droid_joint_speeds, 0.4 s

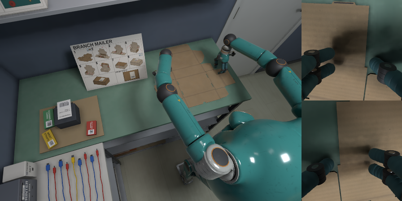R joints 84 35 -73 41 92 -92 -157, 577 -224 22, -18 0 -98, -98 1 18, 45, tips 0 -32 145, 12 30 146, -12 30 146. L joints 91 32 -92 42 108 -84 -155, 578 190 22, -16 0 -99, 99 -1 -16, 45, tips 0 32 145, 12 -30 147, -12 -30 147. Torso joints 487. Base. Camera 22 478 959, 43 -15 -89, -30 -95 1

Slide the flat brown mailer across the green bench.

[0.00, 0.18, -0.10, 0.37, 0.11, 0.06, 0.19, 0.64, 0.000, 0.000, 0.000, 0.000, 0.000, 0.000, 0.000, 0.000, 0.000, 0.03, 0.16, -0.03, 0.35, 0.00, 0.07, 0.18, 0.64, 0.000, 0.000, 0.000, 0.000, 0.000, 0.000, 0.000, 0.000, 0.000, -0.003, 0.000, 0.000, 0.000]
